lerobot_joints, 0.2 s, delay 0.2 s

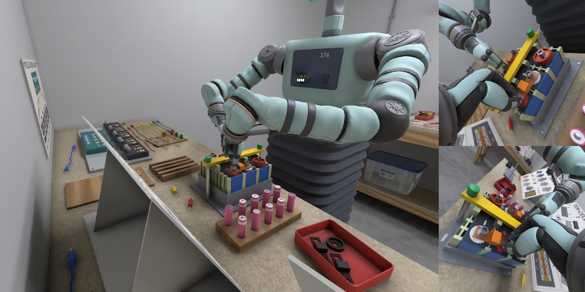R joints 38 33 -38 107 87 -87 10, 423 -55 120, 0 0 -100, 32 95 0, 2, tips 13 30 104, 13 50 105, 6 38 52. L joints 56 26 -43 72 120 -101 -37, 476 49 121, 0 0 -100, 36 93 0, 2, tips 14 -29 104, 14 -49 105, 5 -38 53. Torso joints 353. Base. Camera 831 476 378, -55 -76 -34, -81 58 2
{"right_j1.pos": 38.4, "right_j2.pos": 33.4, "right_j3.pos": -38.1, "right_j4.pos": 106.7, "right_j5.pos": 86.5, "right_j6.pos": -86.6, "right_j7.pos": 9.9, "right_grip.pos": 2, "right_thumb_x.pos": 12.9, "right_thumb_y.pos": 29.6, "right_thumb_z.pos": 104.0, "right_index_x.pos": 13.1, "right_index_y.pos": 50.2, "right_index_z.pos": 105.1, "right_middle_x.pos": 5.6, "right_middle_y.pos": 37.8, "right_middle_z.pos": 52.2, "left_j1.pos": 56.0, "left_j2.pos": 26.5, "left_j3.pos": -43.1, "left_j4.pos": 72.2, "left_j5.pos": 119.9, "left_j6.pos": -100.7, "left_j7.pos": -36.9, "left_grip.pos": 3, "left_thumb_x.pos": 14.1, "left_thumb_y.pos": -28.7, "left_thumb_z.pos": 104.1, "left_index_x.pos": 14.3, "left_index_y.pos": -49.3, "left_index_z.pos": 105.2, "left_middle_x.pos": 5.2, "left_middle_y.pos": -37.9, "left_middle_z.pos": 52.8, "t1.pos": 353.1, "forward.pos": 0.0, "left.pos": 0.0, "turn_left.pos": 0.0}

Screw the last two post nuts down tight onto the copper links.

{"right_j1.pos": 38.5, "right_j2.pos": 33.4, "right_j3.pos": -38.2, "right_j4.pos": 106.7, "right_j5.pos": 87.0, "right_j6.pos": -86.7, "right_j7.pos": 9.5, "right_grip.pos": 4, "right_thumb_x.pos": 12.8, "right_thumb_y.pos": 28.5, "right_thumb_z.pos": 104.0, "right_index_x.pos": 13.1, "right_index_y.pos": 51.4, "right_index_z.pos": 105.2, "right_middle_x.pos": 5.5, "right_middle_y.pos": 37.4, "right_middle_z.pos": 53.0, "left_j1.pos": 55.5, "left_j2.pos": 26.8, "left_j3.pos": -42.9, "left_j4.pos": 72.8, "left_j5.pos": 119.4, "left_j6.pos": -100.0, "left_j7.pos": -36.9, "left_grip.pos": 5, "left_thumb_x.pos": 14.8, "left_thumb_y.pos": -26.9, "left_thumb_z.pos": 104.4, "left_index_x.pos": 14.5, "left_index_y.pos": -51.4, "left_index_z.pos": 105.4, "left_middle_x.pos": 5.2, "left_middle_y.pos": -37.3, "left_middle_z.pos": 53.4, "t1.pos": 353.1, "forward.pos": 0.0, "left.pos": 0.1, "turn_left.pos": 0.0}
